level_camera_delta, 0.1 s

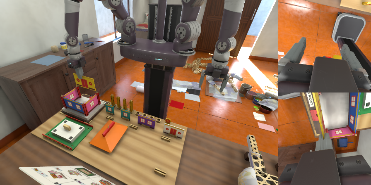R -363 423 768, 0 100 0, -42 0 -91, 2. L 387 401 623, 0 100 -1, -91 1 41, 94. Base. Camera 1384, 1 58 82, 100 -1 0

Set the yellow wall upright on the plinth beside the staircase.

R500505500500500500498 L500500500500500500500
